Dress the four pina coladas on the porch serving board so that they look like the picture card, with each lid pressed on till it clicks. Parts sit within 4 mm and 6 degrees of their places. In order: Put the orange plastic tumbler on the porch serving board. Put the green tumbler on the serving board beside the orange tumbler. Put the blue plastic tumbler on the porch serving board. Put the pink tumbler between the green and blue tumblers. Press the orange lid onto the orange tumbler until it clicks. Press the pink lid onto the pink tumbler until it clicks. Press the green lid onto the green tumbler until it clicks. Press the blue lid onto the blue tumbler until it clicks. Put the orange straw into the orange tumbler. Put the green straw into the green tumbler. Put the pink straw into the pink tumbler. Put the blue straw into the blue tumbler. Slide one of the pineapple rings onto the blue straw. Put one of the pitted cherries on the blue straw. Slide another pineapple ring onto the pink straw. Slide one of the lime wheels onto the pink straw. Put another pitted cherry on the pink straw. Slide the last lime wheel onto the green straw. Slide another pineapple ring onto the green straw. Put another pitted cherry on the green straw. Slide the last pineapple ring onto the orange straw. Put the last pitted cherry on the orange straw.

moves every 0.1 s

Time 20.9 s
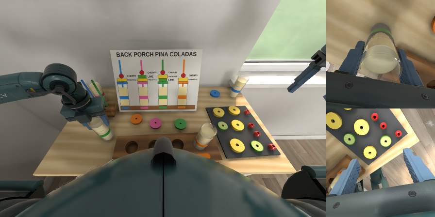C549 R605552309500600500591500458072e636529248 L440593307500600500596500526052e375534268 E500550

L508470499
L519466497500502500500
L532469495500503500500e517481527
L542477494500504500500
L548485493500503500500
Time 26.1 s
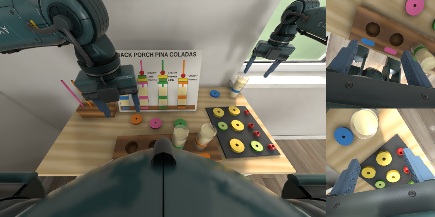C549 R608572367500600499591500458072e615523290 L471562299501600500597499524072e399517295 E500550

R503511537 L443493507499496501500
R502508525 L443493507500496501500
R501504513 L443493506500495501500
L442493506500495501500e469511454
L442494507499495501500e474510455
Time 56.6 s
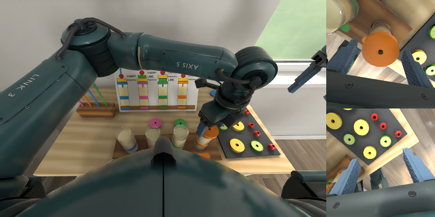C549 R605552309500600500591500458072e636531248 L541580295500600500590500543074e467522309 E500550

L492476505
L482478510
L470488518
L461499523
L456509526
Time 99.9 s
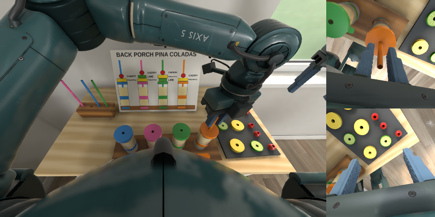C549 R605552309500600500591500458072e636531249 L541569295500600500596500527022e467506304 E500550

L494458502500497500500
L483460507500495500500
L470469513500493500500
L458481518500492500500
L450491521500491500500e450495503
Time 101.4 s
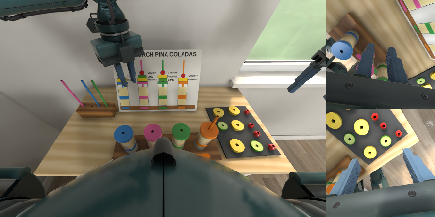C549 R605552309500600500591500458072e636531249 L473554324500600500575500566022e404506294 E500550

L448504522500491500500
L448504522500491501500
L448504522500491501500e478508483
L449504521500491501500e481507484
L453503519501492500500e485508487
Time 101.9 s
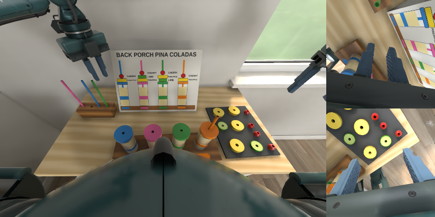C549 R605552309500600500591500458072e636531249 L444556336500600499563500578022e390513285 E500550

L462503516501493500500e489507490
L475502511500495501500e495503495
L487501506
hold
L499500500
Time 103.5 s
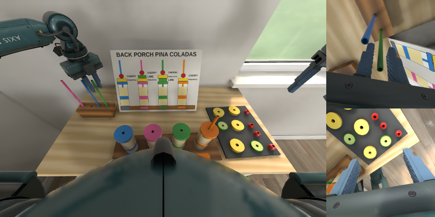C549 R605552309500600500591500458072e636531249 L432575341500600500557501582022e385522282 E500550

hold
hold
hold
L500500501500500500478
hold
hold
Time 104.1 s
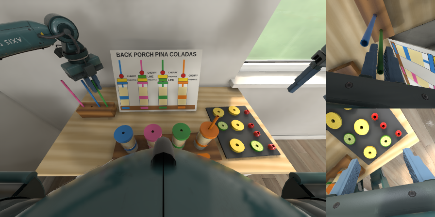C549 R605552309500600500591500458072e636531249 L432576341500600500557500582008e385522282 E500550

hold
hold
hold
L500496499
L500489500
L500477500500502500500e502489499
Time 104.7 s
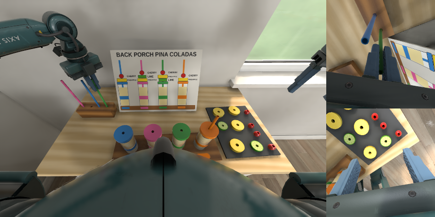C549 R605552309500600500591500458072e636531249 L432574341500600500557500582007e385521282 E500550

L500464500500503500500e503484498
L503453498500504500500
L507447496500506500500
L515448492500507500500
L526454486500509500500
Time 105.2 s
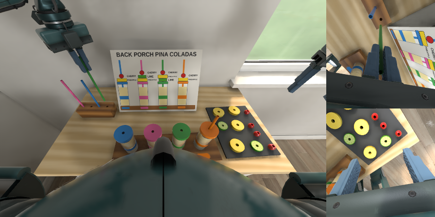C549 R605552309500600500591500458072e636531249 L435550339500600500565500576007e388512282 E500550

L535463481500510500500
L542473477499510500500e517480507
L547482474499510500500e518481508
L549489473500511500500e519484509
L550495473500511499500e521487511
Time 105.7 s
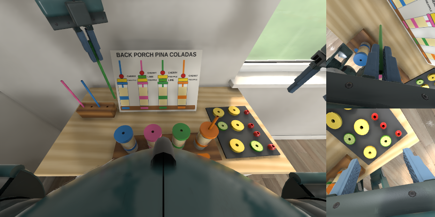C549 R605552309500600500591500458072e636531249 L458536327499600500578500562007e397502287 E500550

L550499473500510499500e524488512
L550500473500509499500e527489513
L550501472500509499500e531488513
L550501473500510499500e534487512
L550501473500510500500e538487511
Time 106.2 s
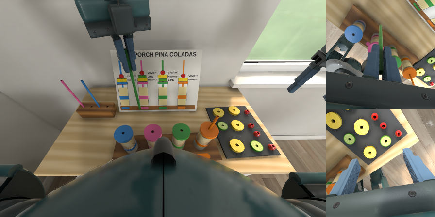C549 R605552309500600500591500458072e636531249 L485536312500600501588500547007e413495293 E500550

L551500473499510500500e541488510
L551500473500510499500
L548501473500509499500
L544501475500509499500
L536500481500507499500
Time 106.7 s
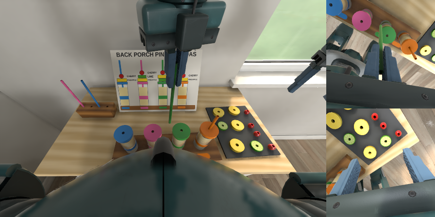C549 R605552309500600500591500458072e636531249 L511537297500600500595500531007e436490298 E500550

L525500487500505500500
L513500493
hold
hold
hold
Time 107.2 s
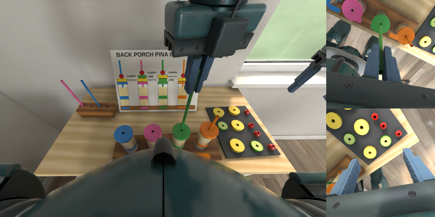C549 R605552309500600500591500458072e636531249 L518537294500600500596500527007e443489298 E500550

hold
L500504500
L500508500e499500500
L501509500
L501509500
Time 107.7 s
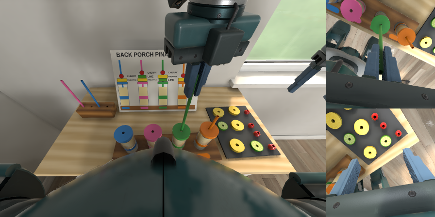C549 R605552309500600500591500458072e636531249 L518540294500600500596500527007e443489298 E500550

L500509500
L499507501
L500504500
hold
hold
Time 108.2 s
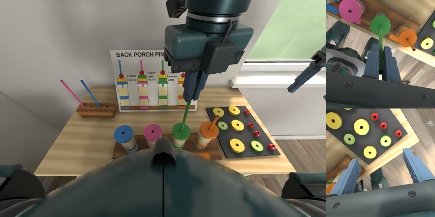C549 R605552309500600500591500458072e636531249 L518542294500600500596500527007e443490299 E500550

hold
L500507500
L500515500
L500528501
L500539501
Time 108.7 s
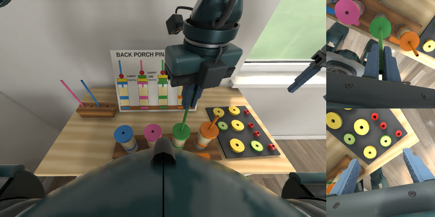C549 R605552309500600500591500458072e636531249 L518551294500600500596500527007e443493300 E500550

L500545500e502514509
L500545500
L500539500
L500531500
L500521500
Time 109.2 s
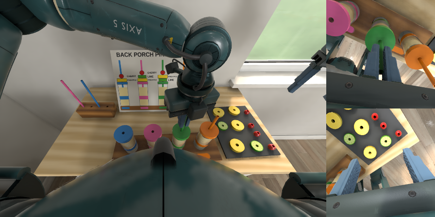C549 R605552309500600500591500458072e636531249 L518572294500600500596500527007e445501305 E500550

L500514500
L500507500
hold
hold
L500501500500500500515
hold
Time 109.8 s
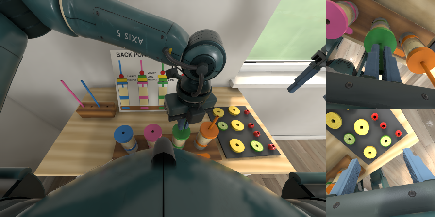C549 R605552309500600500591500458072e636531249 L518574294500600500596500526010e445502306 E500550

hold
hold
L500496500
L500490500
L500479501
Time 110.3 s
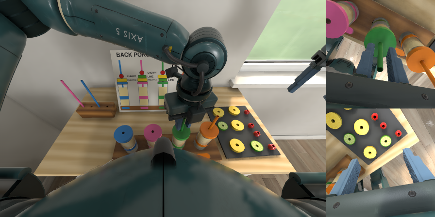C549 R605552309500600500591500458072e636531249 L518572294500600500596500526022e445502306 E500550

L500465500
L495458502e489482490
L486460505e481484490
L474469510e470491492
L461479516e458499493
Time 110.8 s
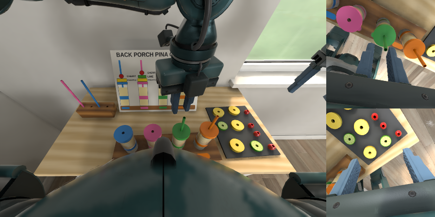C549 R605552309500600500591500458072e636531249 L512553296500600500596500527022e437495301 E500550

L452490520e451506493
L449497521e450511492
L448502521e451514489
L449504521e453515486
L449504521e456516484
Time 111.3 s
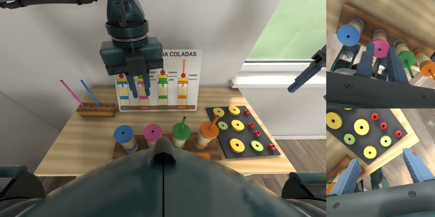C549 R605552309500600500591500458072e636531249 L485551307500600500596499526022e410500296 E500550

L448504521e459517482
L449504520499500500500e462517480
L449504521e466517479
L449504521e470517479
L449504521e474516479
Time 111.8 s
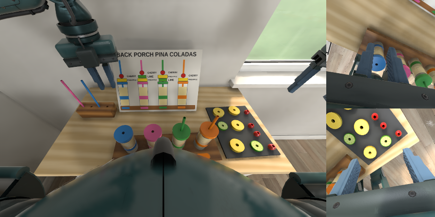C549 R605552309500600500591500458072e636531249 L458553318501600500596499526022e391510285 E500550

L449504521e478514480
L449504521
L449504521
L449504521
L449504521
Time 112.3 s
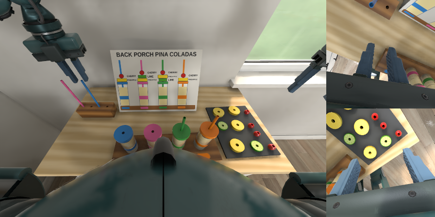C549 R605552309500600500591500458072e636531249 L430555330501600500596499526022e381518275 E500550

L449504521
L451503520e495503493
L455503518e497501495
L464502515
L476501511
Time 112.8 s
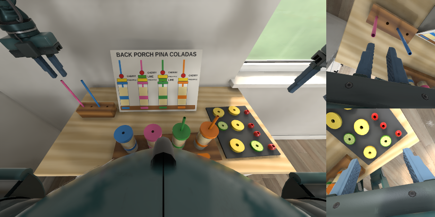C549 R605552309500600500591500458072e636531249 L405557340501600500596499526022e378520271 E500550

L488501506
L496500503
L499500501500500500500
hold
hold
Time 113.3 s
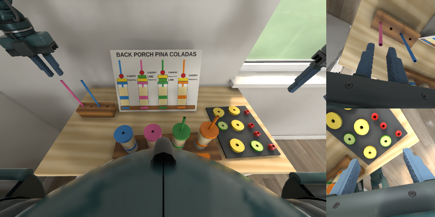C549 R605552309500600500591500458072e636531249 L402557341500600500597500526022e378521272 E500550

L501505500
L501511500
L500522500
L499529499
L500532499
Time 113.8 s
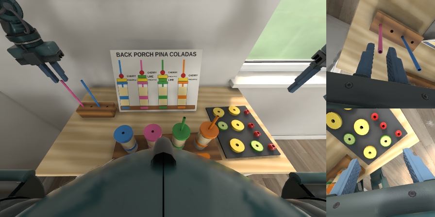C549 R605552309500600500591500458072e636531249 L402566341500600500596500526022e377524271 E500550

L500528500
L500521500
L500513500
L500506500
L500502500
